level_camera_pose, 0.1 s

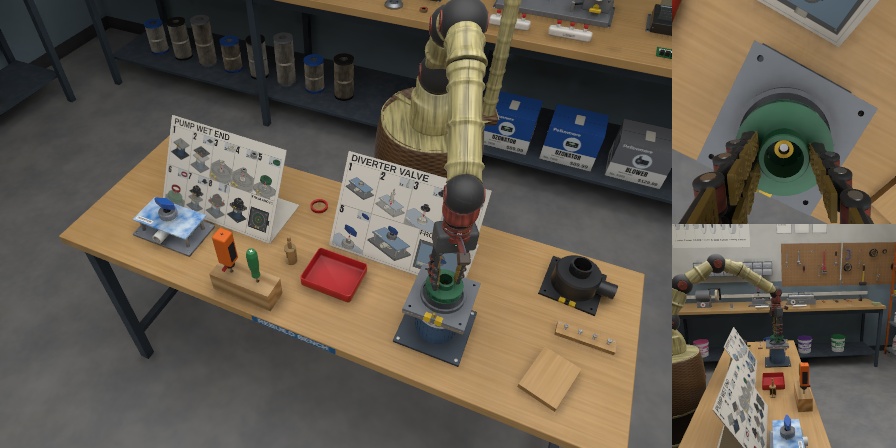R 247 1038 803, 0 100 0, 100 0 10, 44. Base. Camera 1259, -1 72 69, 100 2 0
R562760451500600500600500510044 B500500500

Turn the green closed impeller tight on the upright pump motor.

R562760451499600500599501510057
